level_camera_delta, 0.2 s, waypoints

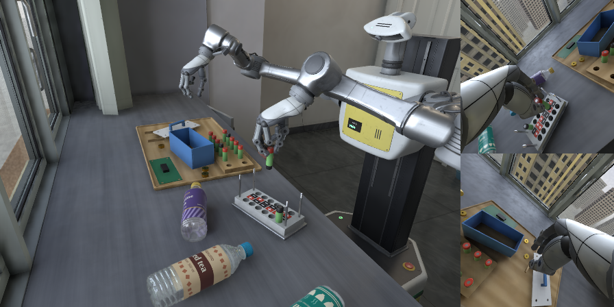R -140 316 1197, 0 100 0, -88 0 -48, 22, tips 15 31 134, 26 69 135, 7 69 135, -11 43 72. L 109 349 754, 0 100 0, 98 0 18, 10, tips 16 -37 134, 26 -62 135, 7 -64 136, -11 -46 60. Base. Camera 521, 0 43 90, 100 0 0

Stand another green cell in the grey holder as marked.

R500500500500500501501t500500500i500500500m500500500r500500500 L544489422500505500490t501488496i499506498m500507497r500501501 B500501500
